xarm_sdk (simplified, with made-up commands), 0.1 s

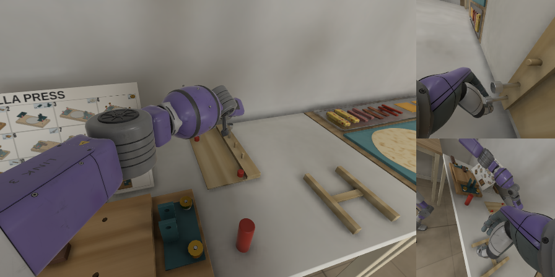R 442 -301 202, 0 0 -100, 26 97 0, 36, tips 15 21 124, 24 72 126, 6 72 125, -10 40 66. L 815 120 80, 55 50 -67, -67 74 0, 8, tips 16 -30 124, 16 -61 125, 7 -44 66, -10 -41 58. Base. Camera 178 22 446, 78 20 -59, 25 -97 0
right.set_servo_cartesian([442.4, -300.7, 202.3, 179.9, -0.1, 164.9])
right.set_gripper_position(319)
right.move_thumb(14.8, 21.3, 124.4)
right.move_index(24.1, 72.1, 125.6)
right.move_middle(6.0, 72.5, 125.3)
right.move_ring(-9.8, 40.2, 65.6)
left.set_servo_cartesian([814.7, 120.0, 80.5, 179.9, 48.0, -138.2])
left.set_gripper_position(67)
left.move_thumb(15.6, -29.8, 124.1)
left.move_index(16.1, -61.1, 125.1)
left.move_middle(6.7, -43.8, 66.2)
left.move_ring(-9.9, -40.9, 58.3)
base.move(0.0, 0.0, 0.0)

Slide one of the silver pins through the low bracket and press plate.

right.set_servo_cartesian([442.3, -300.7, 202.5, 179.9, -0.1, 164.9])
right.set_gripper_position(317)
right.move_thumb(14.5, 21.1, 124.6)
right.move_index(24.0, 72.0, 125.7)
right.move_middle(6.1, 72.4, 125.4)
right.move_ring(-9.8, 40.2, 65.7)
left.set_servo_cartesian([812.5, 120.3, 102.0, 179.6, 47.0, -138.9])
left.set_gripper_position(0)
left.move_thumb(16.8, -45.9, 119.6)
left.move_index(17.9, -46.2, 119.9)
left.move_middle(6.7, -43.7, 63.8)
left.move_ring(-9.9, -41.4, 57.5)
base.move(0.0, -0.1, 0.0)
